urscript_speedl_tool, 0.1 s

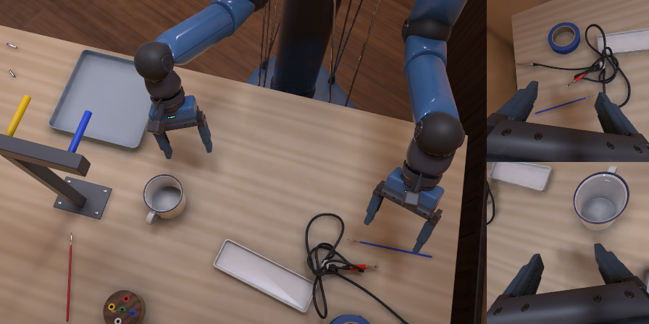R -120 901 367, 21 87 -45, -98 19 -9, 84. L 304 850 170, -15 79 -59, -76 28 58, 94. Base. Camera 1004, 0 94 35, 100 0 0

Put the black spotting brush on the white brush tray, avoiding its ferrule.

speedl(in_tool([0.120, 0.019, -0.031, -0.13, 0.15, -1.11]), a=5) # right
rq_move(119) # right
speedl(in_tool([0.000, 0.000, 0.000, 0.00, 0.00, 0.00]), a=5) # left
rq_move(0) # left
set_base([0.000, 0.000, 0.00])
